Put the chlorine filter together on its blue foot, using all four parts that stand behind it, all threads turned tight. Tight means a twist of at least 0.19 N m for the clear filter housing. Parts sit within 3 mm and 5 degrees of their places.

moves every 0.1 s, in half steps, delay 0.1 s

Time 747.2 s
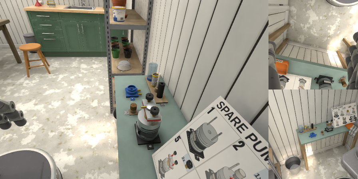C536 R437564284500600500465500594152t500408676i530590678m500590678r470590678e382415301

hold
B504500499
B513500496
B525500492
B538500488
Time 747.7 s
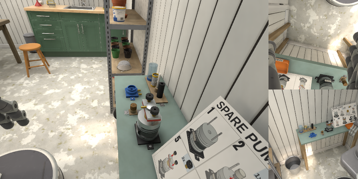C536 R442564285500600500466500594152t500408676i530590678m500590678r470590678e387415302

B548499485
B555499483
B559499483
B561499482
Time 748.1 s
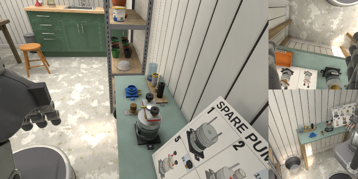C536 R459564286500600500470500596152t500408676i530590678m500590678r470590678e401415305

B560499482
B557499483
B550499484
B541499487
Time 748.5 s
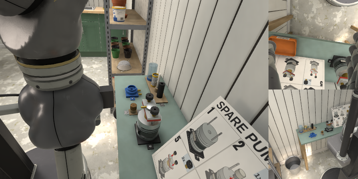C536 R481564287500600500476500597152t500408676i530590678m500590678r470590678e425415309

B531500492
B519500496
hold
hold
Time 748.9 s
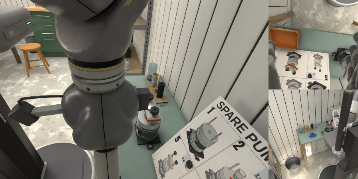C536 R492564287500600500478500598152t500408676i530590678m500590678r470590678e438415311

R502498514t500501500i500499500m500499500r500499500 B500500500
R512498534t500510500i500490500m500490500r500490500
R525498560500508500500t500512500i500488500m500488500r500488500
R527496579500516500500t500511499i500489499m500489499r500489499
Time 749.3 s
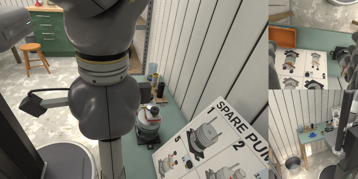C536 R493564292500600500479500598148t500413677i530584679m500584679r470584679e439414312

R529494593500522500500t500508499i500490499m500490499r500490499
R534496600500530500500t500507500i500489500m500489500r500489500
R536496601501536498500t500506500i500488500m500488500r500488500
R536496601501538498500t500507500i500488500m500488500r500488500
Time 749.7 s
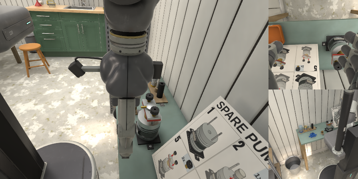C536 R500563313500600500500500600123t500424676i530570678m500570678r470570678e444413324

R534494600501542498500t500507500i500488500m500488500r500488500
R534496600501546498500t500508499i500488500m500488500r500488500
R535496602501548498500t500509499i500488500m500488500r500488500
R535498602501548498500t500510499i500488500m500488500r500488500
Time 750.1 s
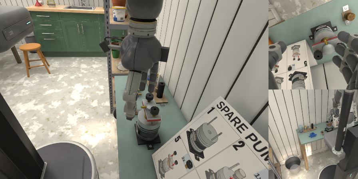C536 R509562338502600500537499593098t500433676i530554678m500554678r470554678e450412341

R534500600501548498500t500510500i500488500m500488500r500488500
R534504600501550498500t500511500i500488500m500488500r500488500
R534506600503550500500t500511500i500489500m500489500r500489500
R536508601504548498500t500511500i500495500m500495500r500495500
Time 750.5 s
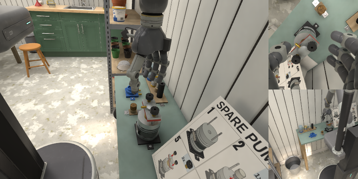C536 R515562358502600500566499575076t500443676i530542678m500542678r470542678e453414353

R534512600501546498500t500512500i500495500m500495500r500495500
R534514600501546498500t500512500
R533518601502544497500t500512500
R533522598502540497500t500506499i500495499m500495499r500495499
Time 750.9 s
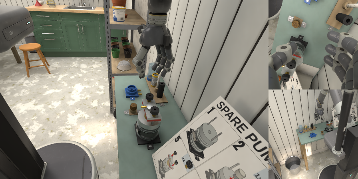C536 R523565380503600500589497546057t500455676i530536678m500536678r470536678e457420368

R532524596501536498500t500502500i500499500m500499500r500499500
R532526596501532498500t500504500i500498500m500498500r500498500
R532528593502524497500t500512498i500495499m500495499r500495499
R528526582502518497500t500502500i500502500m500502500r500502500e509546557
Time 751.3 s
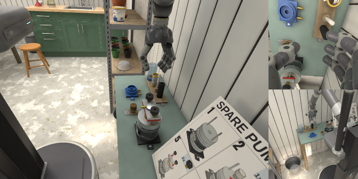C536 R530571402504600500598497521050t500461676i530534678m500534678r470534678e461429384

R522518560501510498500
R513512538t500496501i500504501m500504501r500504501
R507506518
hold
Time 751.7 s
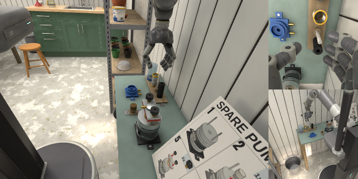C536 R534575414504600500599496514049t500463675i530535678m500535678r470535678e462437393

hold
hold
R507506498
R514514495
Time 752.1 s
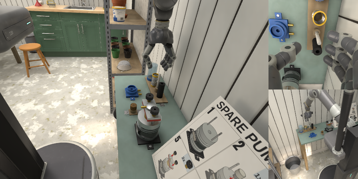C536 R535575414505600500599495515050t500463676i530536678m500536678r470536678e463438393

R520526493
R525534494
R519542495
R512542497
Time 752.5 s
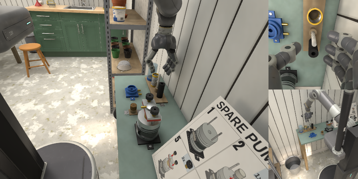C536 R539582413504600500599496515050t500463676i530536678m500536678r470536678e467445393

R504534498
R501522498
R500512500
hold
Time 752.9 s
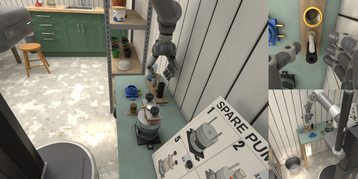C536 R540588412504600500599496515050t500463676i530536678m500536678r470536678e469449394

hold
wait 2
Rt500512500m500489500
Rt500516501m500492502
Rt500516501m500491501
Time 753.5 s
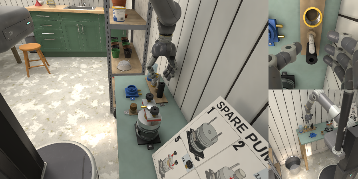C536 R540588413505600501599495515041t500467676i530536678m500531678r470536678e469449394

Rt500513500m500490500
Rm500488499
Rm500488499
Rm500488498
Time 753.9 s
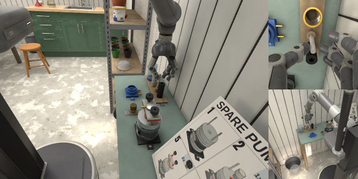C536 R540588412505600501599495515012t500482676i530536678m500518679r470536678e469449394

Rm500491498
Rt500502500m500489497
Rt500503499m500486495
Rt500505499m500485494
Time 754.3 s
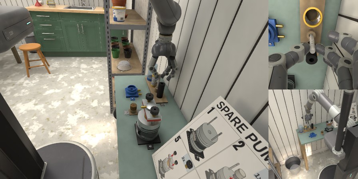C536 R540588412504600501599495515008t500481677i530536678m500512678r470536678e469449394

Rt500507498m500484493
R500498500t500510497m500484493
R500488500t500512495
R500474500
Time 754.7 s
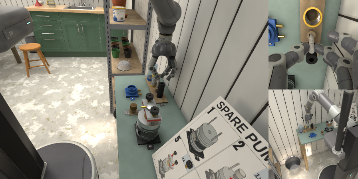C536 R540587413504600501599496515007t500481677i530536678m500511678r470536678e469448394

R498456499
R494446498
R478454496502500501500
R453472492
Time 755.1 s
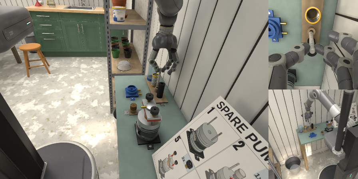C536 R539578412505600501599495515006t500482676i530536678m500511678r470536678e466443393

R430486489
R413494488
R406500488
R407502489
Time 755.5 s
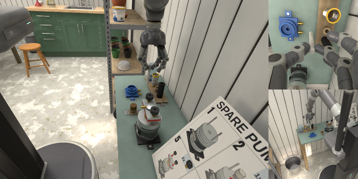C536 R520575409505600502599495515006t500482676i530536678m500511678r470536678e457429391

R417504489
R432508490
R456516494
R480520497
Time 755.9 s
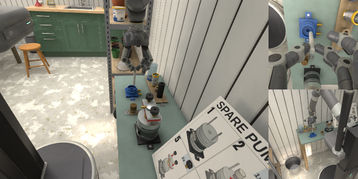C536 R506577407505600502599495515006t500482676i530536678m500511678r470536678e452424390

R494512498
R497504498
R498500499
hold
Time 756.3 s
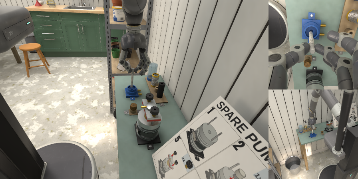C536 R504579407504600501599496515006t500482676i530536678m500511678r470536678e453425391

hold
R500504500498500499500
R499510502498500496500
R498512503
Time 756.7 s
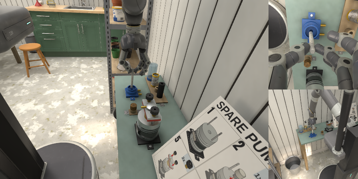C536 R504580407505600501599495515006t500482676i530536678m500511678r470536678e452425391

R499510502
R500510500
R500510500
R500510500
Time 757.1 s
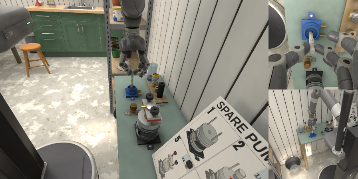C536 R504582407506600500599494515006t500482676i530536678m500511678r470536678e453427393

R500512500
R500512500
R500510500
R500510500
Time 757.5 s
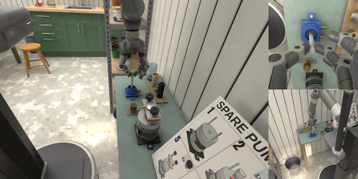C536 R504585408506600500599494515006t500482676i530536678m500511678r470536678e455429393

R500508500
R501506498
R501506498
hold
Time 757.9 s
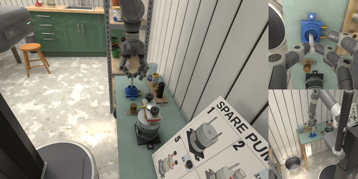C536 R504587407506600500599494515006t500482676i530536678m500511678r470536678e456430394

hold
Rt500501500m500496498
R500500500500502500500m500499499
Rt500499500i500501500m500501500r500501500
Rt500498500i500502500m500501500r500502500
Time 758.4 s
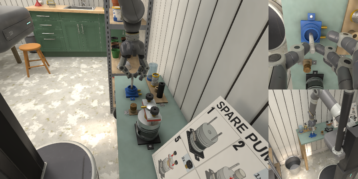C536 R504587407506600500599494514009t500481677i530536678m500513678r470536678e456430394

Rt500497500i500504500m500502500r500504500
Rt500496500i500505500m500503500r500505500
Rt500483499i500511500m500518499r500511500
Rt500479500i500514500m500524500r500514500
Ri500510500r500510500
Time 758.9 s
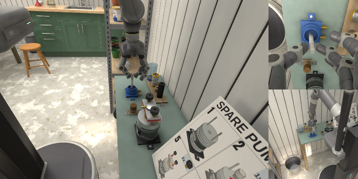C536 R504587407506600500599494514019t500476677i530541678m500518678r470541678e456430394

Rt500490500i500503500m500513500r500503500
R498498499i500497500r500497500
R498486499i500494500r500494500
R503472500i500493500r500493500
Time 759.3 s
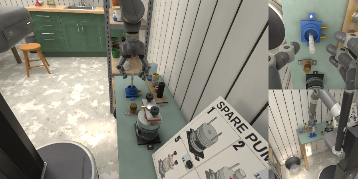C536 R504586407506600500599494514057t500459676i530549678m500539678r470549678e455429393

R514460498i500492500r500492500
R530456493501500498500
R560472488
R583494484
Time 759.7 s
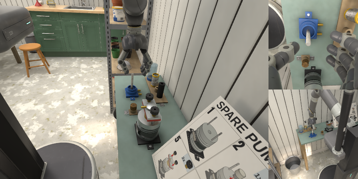C536 R507579407507600501599493514058t500458676i530541678m500540678r470541678e453426391

R595508482500500500500
R597512482500500497500
R589512483
R579514485
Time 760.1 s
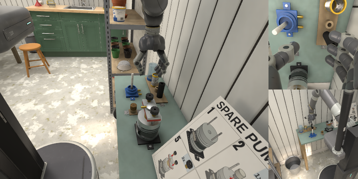C536 R527579403507600501599493514058t500458676i530540678m500540678r470540678e462433388

R560512488502500497500
R539508492
R517502498
hold
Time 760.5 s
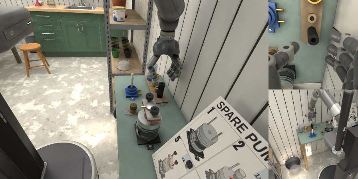C536 R541582401508600502599492514058t500458676i530540678m500540678r470540678e469441386

R500498500
hold
hold
hold
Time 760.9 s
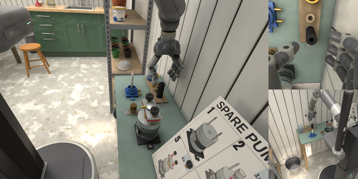C536 R542582401509600502599491514058t500458676i530540678m500540678r470540678e469441386

R500508500
R500518500
R500532500
R500542500
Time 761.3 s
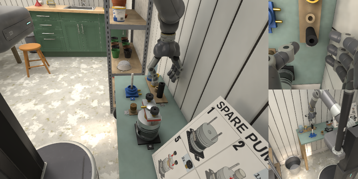C536 R542585401509600502599491514058t500458676i530540678m500540678r470540678e470444386

R498548499
R500544500
R500534500
R500522500
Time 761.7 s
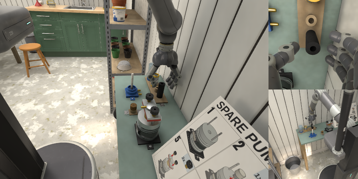C536 R542595401508600502599492514058t500458676i530540678m500540678r470540678e473450387

R500510500
hold
hold
Rt500512500m500489500
Rt500517500m500490501
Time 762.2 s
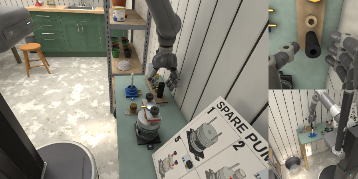C536 R542596401509600502599491514058t500459676i530540678m500540678r470540678e474451387

Rm500490501
Rm500489500
Rt500504499m500490499
Rm500492499
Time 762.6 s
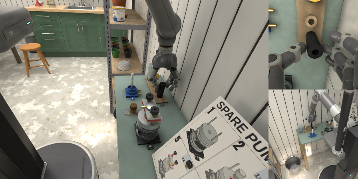C536 R542596401509600502599491514029t500474677i530540678m500526679r470540678e474451387

Rt500503499m500489498
Rt500505499m500486497
Rt500507498m500485496
Rt500509497m500484495
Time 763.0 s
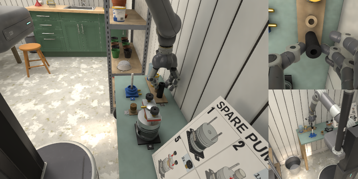C536 R542596401509600502599491514027t500472677i530540678m500523679r470540678e474451387

Rt500512496
Rt500514495
R500498500
R500488500
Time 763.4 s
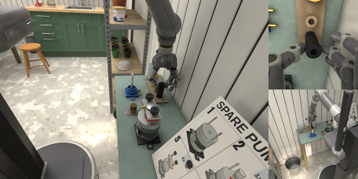C536 R542596401509600502599491514026t500474676i530540678m500523679r470540678e474451387

R500472500
R498450499
R498430499
R500414500
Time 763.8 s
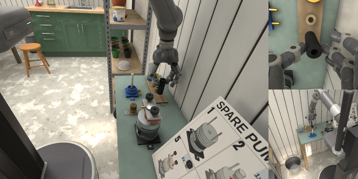C536 R542586401509600502599491514026t500474676i530540678m500524679r470540678e470444386

R494406501
R479408504e452438506
R457418507e445436508
R431444515e444438504
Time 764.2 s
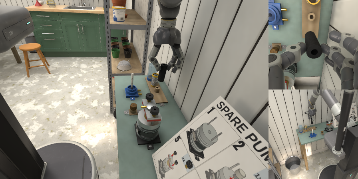C536 R538568401509600502599491514026t500474676i530540678m500524679r470540678e463433385

R412470516e442448506
R404490517e445456508
R404498517e450462509
R412500516e455470509
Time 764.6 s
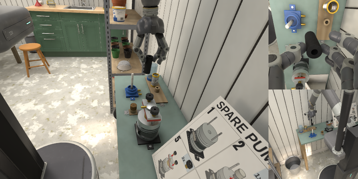C536 R519562405509600502599490514026t500474676i530540678m500524679r470540678e450421386

R425502513e464478505
R447506510e478488506
R470508507499500502500e491496505
R488506503
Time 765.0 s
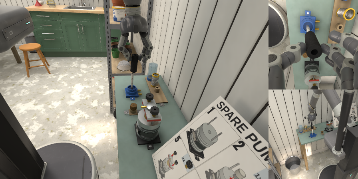C536 R504563407509600501599491514026t500474676i530540678m500524679r470540678e442415388

hold
hold
hold
R497506498501500496500
R495510496503500490500
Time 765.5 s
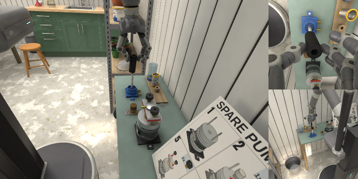C536 R503564407509600501599491514026t500474676i530540678m500524679r470540678e441415388

R497510498502500491500
R498510499
R500514500
R500516500
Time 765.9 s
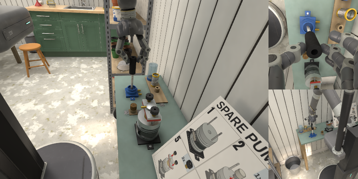C536 R503566407514599502598486514026t500474676i530540678m500524679r470540678e442416389

R502520501
R502528501
R500540500
R500548500
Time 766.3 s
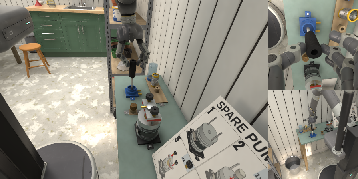C536 R503571407514599502598486514026t500474676i530540678m500524679r470540678e445418390

R500552500
R499554502
R500548500
R501540498
